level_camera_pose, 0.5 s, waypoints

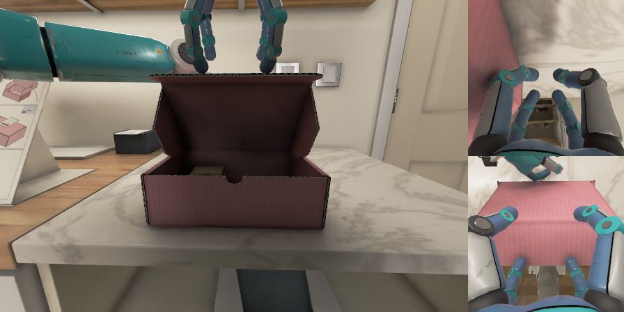R 1 -62 274, 1 93 37, 68 27 -69, 88, tips 0 -51 123, 51 0 123, 0 50 123, -51 0 123. L 20 93 434, 57 82 6, -61 38 69, 28, tips 0 21 123, 21 0 123, 0 -21 123, -21 0 123. Base. Head 4 14. Camera 160, 0 24 97, 100 0 0
R500485318501593537568527431088t500500500i500500500m500500500r500500500 L505523359557582506439538569028t500500500i500500500m500500500r500500500 B500500500 E500500

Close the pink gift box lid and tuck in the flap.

R500493314501592540567529432088i501500500m500501500 L505523358557582506439538569029t500501500m500499500r499500500
